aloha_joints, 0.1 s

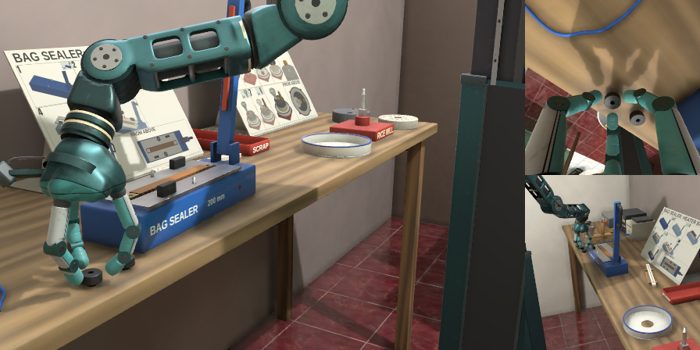R joints 15 30 49 38 -61 109, 569 -67 28, 0 0 -100, -74 -68 0, 37, tips 0 -27 152, 23 14 152, -23 13 152. Torso joints 807. Base. Camera 676 640 326, -42 -87 -26, -90 44 0
[0.256, 0.524, 0.852, 0.668, -1.056, 1.899, 0.25, 0.000, -0.027, 0.152, 0.023, 0.014, 0.152, -0.023, 0.013, 0.152, 0.807, 0.000, 0.000, 0.000]

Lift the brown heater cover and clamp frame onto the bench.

[0.258, 0.495, 0.990, 0.634, -1.145, 1.973, 0.25, 0.000, -0.027, 0.152, 0.023, 0.014, 0.152, -0.023, 0.013, 0.152, 0.807, 0.000, 0.000, 0.000]
